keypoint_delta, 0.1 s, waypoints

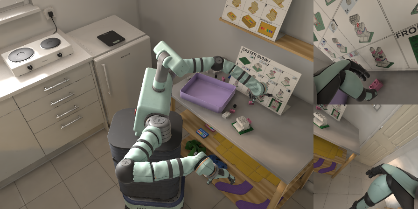R 226 1086 618, 0 100 0, 100 0 7, 81, tips 13 -10 103, 18 89 104, 3 90 105. L 572 1255 1309, 0 100 0, -6 0 -100, 31, tips 13 -17 104, 18 -60 106, 3 -61 106. Base. Camera 1298, -3 70 72, 100 5 0

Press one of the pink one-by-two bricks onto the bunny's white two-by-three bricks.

R499500501503502497503500498t500500500i500500500m500500500 L500522500501500515499500485t500494500i500510500m500510500 B500500500
